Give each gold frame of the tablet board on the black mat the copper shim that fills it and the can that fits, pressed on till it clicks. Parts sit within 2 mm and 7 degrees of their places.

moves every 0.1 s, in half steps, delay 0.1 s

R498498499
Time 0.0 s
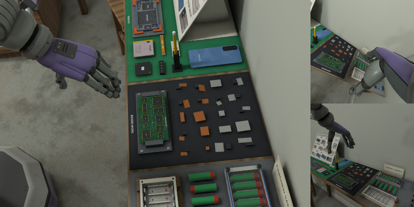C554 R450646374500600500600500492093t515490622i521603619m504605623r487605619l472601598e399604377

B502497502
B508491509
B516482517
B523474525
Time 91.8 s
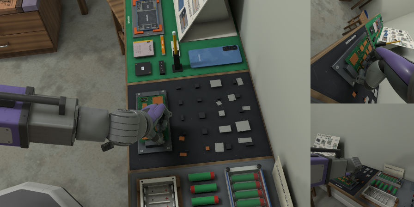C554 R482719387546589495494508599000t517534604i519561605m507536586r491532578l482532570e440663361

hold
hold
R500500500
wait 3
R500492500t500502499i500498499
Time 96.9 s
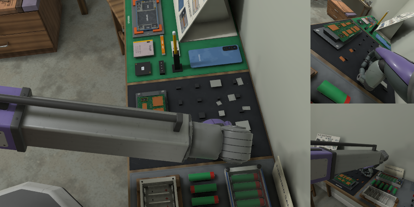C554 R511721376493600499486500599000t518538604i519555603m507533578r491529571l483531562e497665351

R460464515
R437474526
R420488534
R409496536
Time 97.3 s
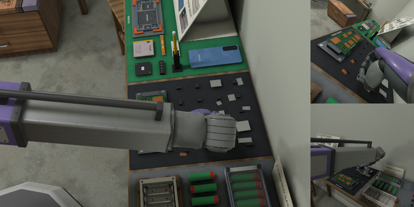C554 R501716380494600499485500599000t518538604i519555603m507533576r492529569l483531561e490661353

R406498540
R406500540
R406502538
R416506534
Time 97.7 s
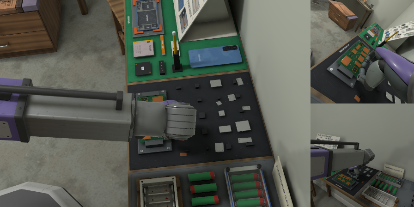C554 R479716389494600499486501599000t518538604i519555603m507533576r492529569l483531561e465660362

R437510526
R464512516
R484512505
R496512499
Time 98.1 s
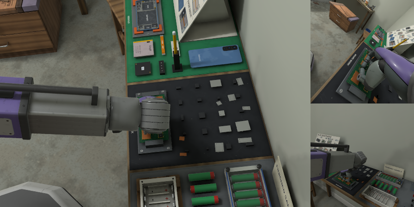C554 R470719393494600499485500599000t518538604i519555603m507533576r492529569l483531561e456662365

R501508498
R501504498
hold
hold
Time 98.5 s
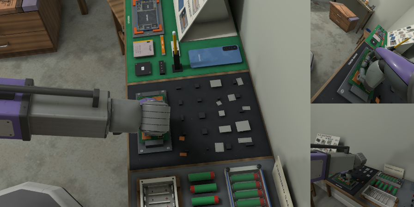C554 R470721393493600499486500599000t518538604i519555603m507533576r492529569l483531561e457663365

hold
Ri500498498
Rt500499500i500501500m500501503r500501503l500500502
Rt500496502i499505501m500502508l499501508
Rt500496501i499506502m500502506r500501503
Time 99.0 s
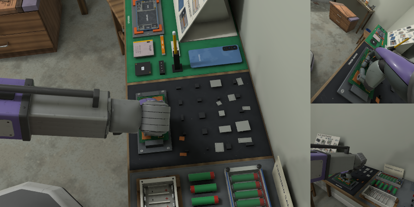C554 R470721393493600499486500599000t518537604i519557604m507534580r492530572l483531564e457663365

Rt500496501i499505501m499503505r500501503
Rt500497500m499501503r500501503l500501504
Rr499501503
Rm500500502
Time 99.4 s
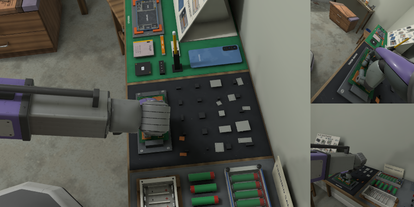C554 R470720393493600499485500599000t518534604i518562605m506536585r491532577l481532570e457663365

Rt500499500r500500501
hold
R498498499500502494500
R496494499500504481500t500501500
R494492498499504470500
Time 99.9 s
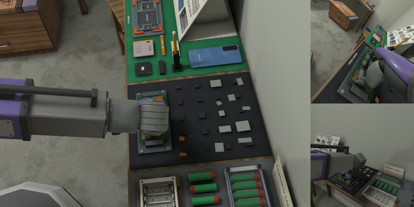C554 R470720393497600499487501599001t518533604i518562605m506536586r492532578l481532570e456663365

R494490498498504466500
R494492498498504468500
R493494496499502470500
R494496492498502472500
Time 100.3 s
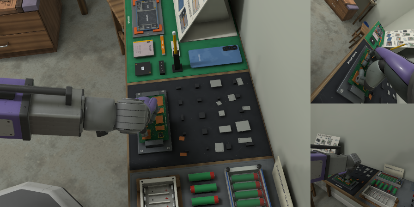C554 R470719393520598497490505599000t518534604i518562605m506536586r492532578l481532570e444660365

R492498491498502472500
R492498491498502472500
R492498491498502472500
R496498492498502479500
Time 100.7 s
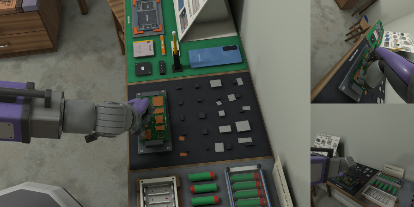C554 R469718391541591496493508599000t518534604i518562605m506536586r492532578l481532570e430661364

R499504497
R503506499
hold
R504500499
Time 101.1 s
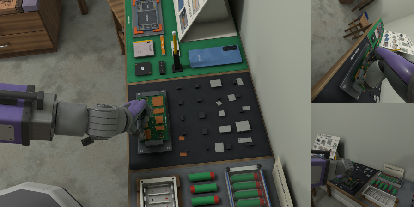C554 R469719391545589495494509599000t518534604i518562605m506536586r492532578l481532570e428662364

R506498500
R505496497
R502494492
R502494486
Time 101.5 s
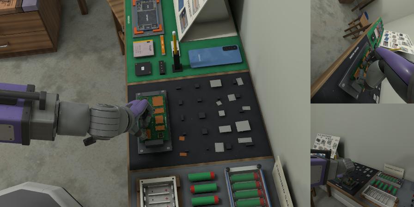C554 R471719390545589495494509599000t518534604i518562605m506536586r492532578l481532570e429662364

R507496483
R509500486
R504504495
R499504504
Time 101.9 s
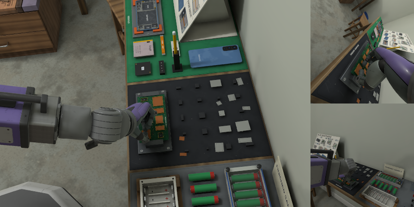C554 R472719388545589495494509599000t518534604i518562605m506536586r492532578l481532570e431662362

R498502508
R498500508
R498500508
hold
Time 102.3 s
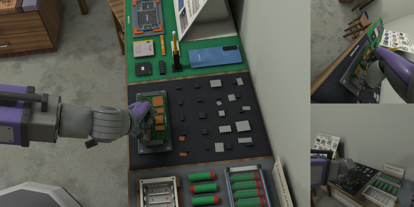C554 R472719389545589495494509599000t518534604i518561604m506536586r492532578l481532570e431662363

R499498502
hold
hold
hold
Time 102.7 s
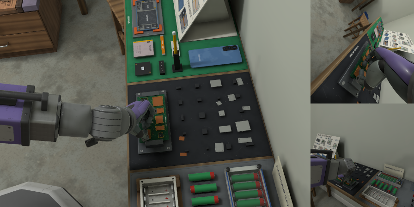C554 R472719390545589495494509599000t518534604i518562604m506536586r492532578l481532570e430662364

hold
hold
R501500498
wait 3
R498492499t500496500i500504501
R500486500500502500500t500493501i499508501
R501482498497510501500t500490502i499510501
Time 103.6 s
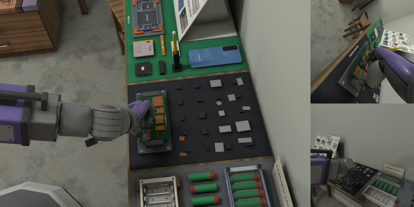C554 R472718390545589495494509599005t518530604i518566605m506536586r492532578l481532570e430661364

R503484499494518505500t499490501i498510500
R507488498493526508500t499492501i499508500
R509492497493532510500
R509496497492534512500
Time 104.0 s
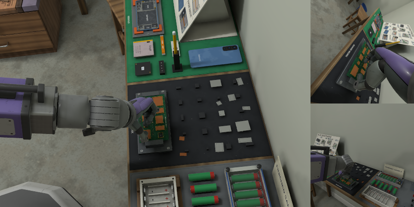C554 R473716389538591483512514598021t517520606i517576606m506536586r492532578l481532570e430657367

R509498497492534512500
R509498497494534513500
R509498497494534513500
R509500497496534513500
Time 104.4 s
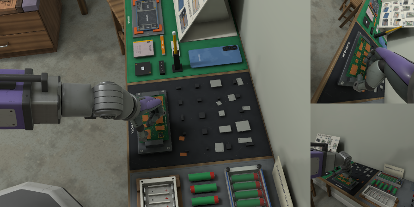C554 R475716388523593470534521592022t517519606i517577606m506536586r492532578l481532570e433655373

R509500497496534513500
R509498497498536514500
R509498497498536514500
R509498497498536514500
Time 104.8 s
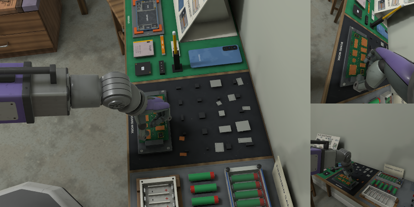C554 R476716387504593465554527579022t517519606i517577606m506536586r492532578l481532570e438654376

R509498497500536513500
R509500497500536513500
R509500497500534513500
R510498495502536513500
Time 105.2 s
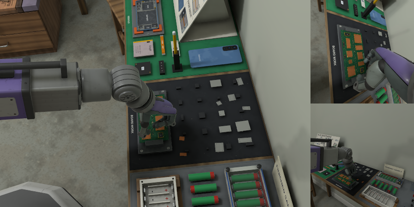C554 R478716387486593466570534563022t517519606i517577606m506536586r492532578l481532570e444653379

R510498495504536514500
R510498495504536514500
R509498497504536514500
R508498496504536514500
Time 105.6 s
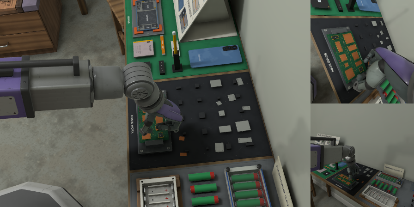C554 R479716386470592473580539546022t517519606i517577606m506536586r492532578l481532570e449653379

R508498496505536512500
R509498497505536512500
R509498497507538511500
R509498497507538511500
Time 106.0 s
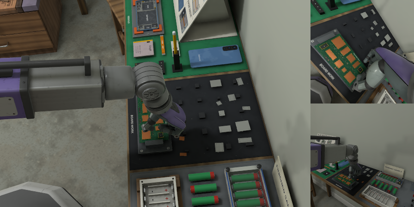C554 R480716386456589487585546524022t517519606i517577606m506536586r492532578l481532570e455653378

R508496494507536511500
R506496495508528509500
R505496497506522506500
R503498497505520504500
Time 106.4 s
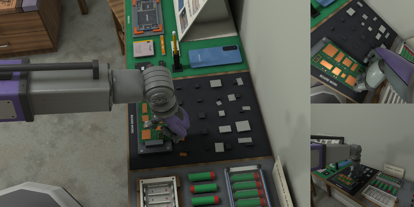C554 R482715386448585504585552505022t517519606i517577606m506536586r492532578l481532570e460653375

R503498497505518504500
R503498499505518504500
R503498499505518504500
R501498498505518504500
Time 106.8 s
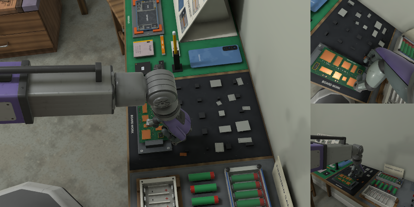C554 R483715386447584515584554495022t517519606i517577606m506536586r492532578l481532570e461653373

R501498498503518503500
R499500497503512503500
R498502499
R498502499
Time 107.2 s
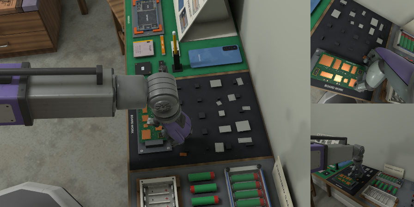C554 R483715386447582521582556489022t517519606i517577606m506536586r492532578l481532570e461654372

hold
hold
R500510500
R500522500
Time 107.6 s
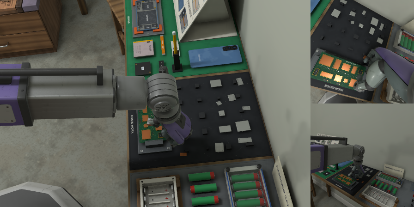C554 R483716387447582521582556489022t517519606i517577606m506536586r492532578l481532570e462655372

R498526499
R498524499
R499516497
R499510497
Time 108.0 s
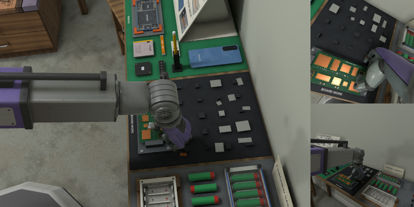C554 R483721387447582521582556489022t517519606i517577606m506536586r492532578l481532570e462659372

hold
hold
hold
R504500499i499501500
R511500497
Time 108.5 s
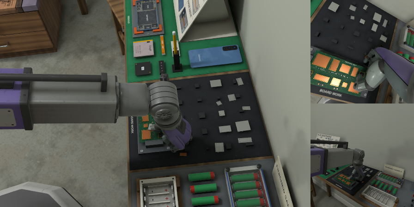C554 R483722386447582521582556489022t517519606i517576605m506536586r492532578l481532570e462660372

R518500497
R520498496
R520498496i499502500
R520500496i499502500
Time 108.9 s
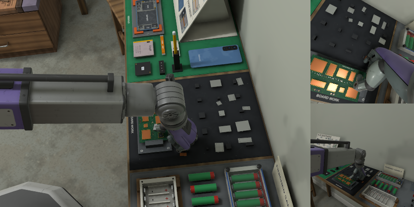C554 R487722386447582521582556489022t517519606i516576605m506536586r492532578l481532570e466660372

R520500496
R520500496i499503501
R520498496
R518498495
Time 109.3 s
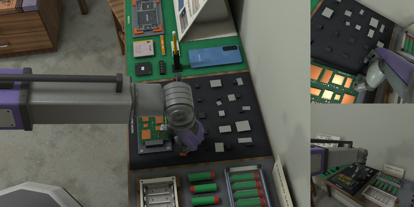C554 R492722385447582521582556489022t517519606i516576605m506536586r492532578l481532570e471660372

R514500496
R507500498
Ri499504501
hold
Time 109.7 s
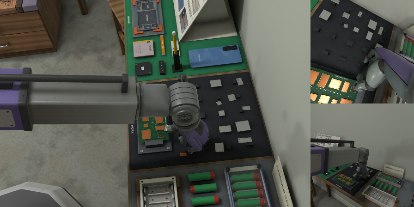C554 R494722385447582521582556489022t517519606i516576605m506536586r492532578l481532570e472660371

hold
R498496499
R496488501
R496474501
R496464499i500499500
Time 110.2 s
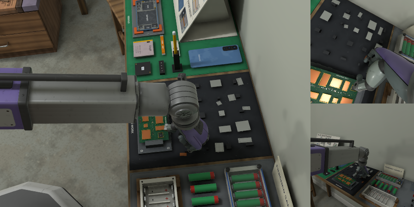C554 R493721385447582521582556489024t517519606i516580606m506536586r492532578l481532570e472659371

R496470499i500498499
R498484499i500498499
hold
Ri500499500
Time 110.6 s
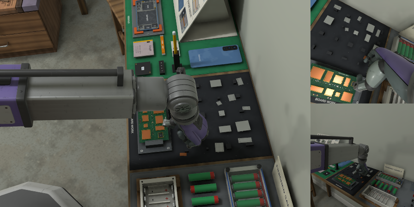C554 R493716385447582521582556489023t517519606i516578605m506536586r492532578l481532570e472655371

hold
hold
R502494488495498488500
R504492474489496474500
R506494460489496469500
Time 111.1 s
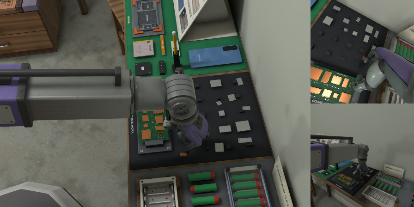C554 R494715383454587518587548489023t517519606i516577605m506536586r492532578l481532570e468654371

R509496450489496469500
R513496445489496469500
R513498445489496467500
R513498445489496467500
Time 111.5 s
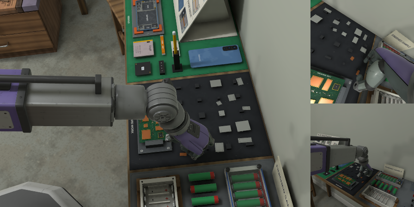C554 R498715371475596509596526488023t517519606i516577605m506536586r492532578l481532570e459654365

R510496447487498469500
R509496459487498469500
R505498470489498469500
R502500486493500481500
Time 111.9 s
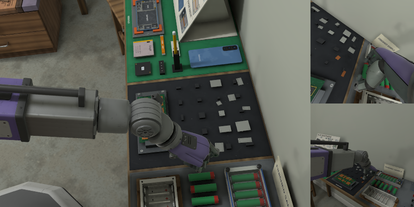C554 R501715362497600501599503489023t517519606i516577605m506536586r492532578l481532570e450657360

R499502496
R500502500
hold
hold
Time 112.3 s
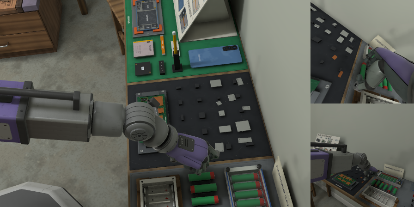C554 R501716362500600500599500489023t517519606i516577605m506536586r492532578l481532570e449658361

hold
R499498510485500500500t500503499i500496500
R501500523470502501500t501506498i501493500
R503500537464502501500t501509498i501491500
R507498544464502501500t500510499i501490499
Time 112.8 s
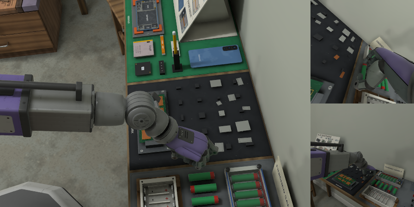C554 R501716365499599486599499488016t517523605i517572605m506536586r492532578l481532570e449659367

R505498550463502503500t500503500i501497499
R505500550465504504500t501509496i502489494m500499497r500499497l501500498
R507504550464504501500t500496500i500498500m500500501r500499500l501500500
R506508548464504501500t500498500i500498501r500500501
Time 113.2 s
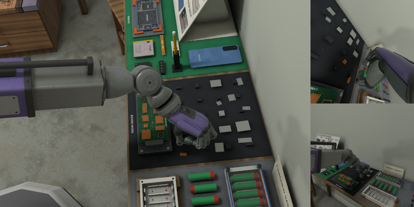C554 R503715374497592461599497486001t518533602i519562602m506536585r492531577l482532569e452661386

R505514539463502503500t500500502m500501502
R502518526467502504500
R502514513480502502500t500503499i500496499r500500499
R499506504t501512494i502487493m500499496r500499496l501500498
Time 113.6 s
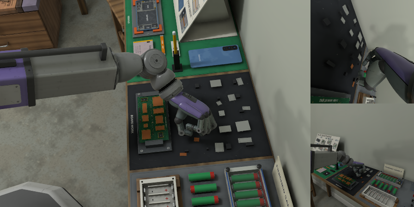C554 R504718381495579439599495485002t518532604i518562604m506536587r492531578l482532570e456669403

R498502499t500501500i500501501m499500500r499500500l500501501
R498500499500500500500m500500501r500500501
hold
R499498497
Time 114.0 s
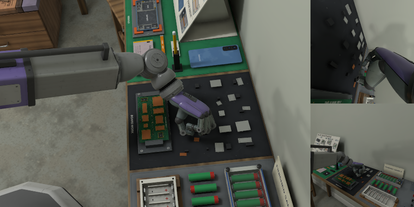C554 R504719381495579438599495485000t518535603i519561604m506536587r491531578l481532570e456671405

Ri500501500
hold
R498504499
R498516499
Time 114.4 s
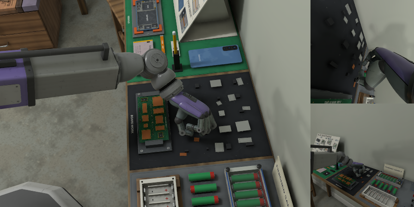C554 R504719381495579438599495485001t518533604i519563605m506536587r492531579l482533571e456671405

R501524498
R501526498
R499520497
R499514497
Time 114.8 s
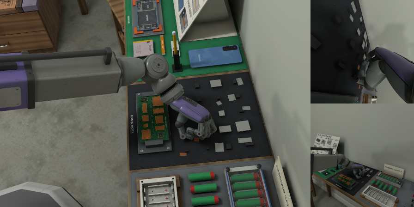C554 R504725381494579438599495485001t518533604i519563605m506536587r492531579l482533571e457675405

hold
R498502499
hold
Rt500499501
R501502498
Rt500503501i500497500
Rt500504500i500495499
Rt501504500
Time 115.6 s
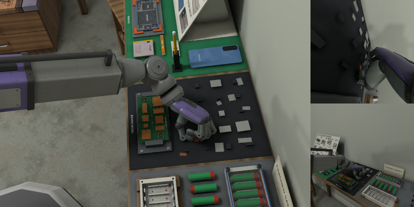C554 R504725381495579439599495485000t517535604i518562605m506536587r492531579l482533571e457676405

Rt501503500i501495499
Ri501495499
Ri501495499
Rt501502500
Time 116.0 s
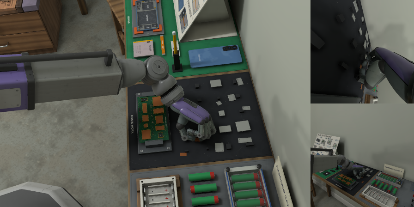C554 R504725381495579438599495485000t517538604i519560605m506536587r492531579l482533571e457676405

Rt500502500i501495498
Rt500499500i500499499
Rt501500499i501497498m500500499r500500498l501500499
Rt501501498i501496497m500498496r500499496l501499496
Ri501496498
